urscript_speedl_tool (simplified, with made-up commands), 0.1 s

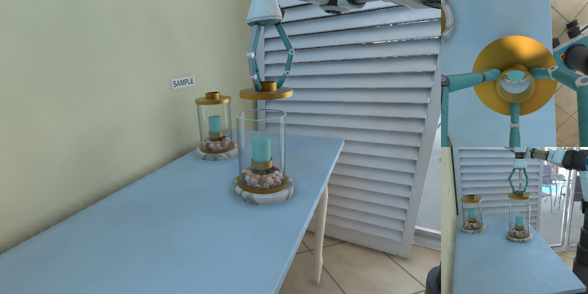R 114 73 681, 0 100 1, 34 1 -94, 50, tips 0 -30 199, 28 17 199, -27 17 199. Base. Camera 370, -2 33 94, 100 7 0

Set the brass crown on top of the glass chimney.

speedl(in_tool([-0.032, 0.019, 0.069, 0.00, 0.00, 0.00]), a=5)
rq_move(204)
set_thumb([0.000, -0.012, 0.004])
set_index([0.000, 0.000, 0.000])
set_middle([0.000, 0.000, 0.000])
set_base([0.000, 0.000, 0.00])
